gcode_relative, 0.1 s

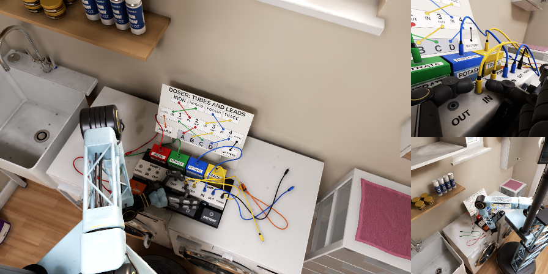R 527 172 80, 92 -39 -4, -39 -92 1, 19, tips 0 -22 158, 30 111 168, 0 20 161, -30 112 167. Base. Camera 169 -161 1401, 39 28 -88, 64 -76 5

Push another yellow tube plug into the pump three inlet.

G91 G1 X0.0 Y0.0 Z0.0 A0.0 B0.0 C0.0 S19.4
M100 (index) 0.0 1.7 -1.3
M100 (ring) 0.0 1.4 -1.8
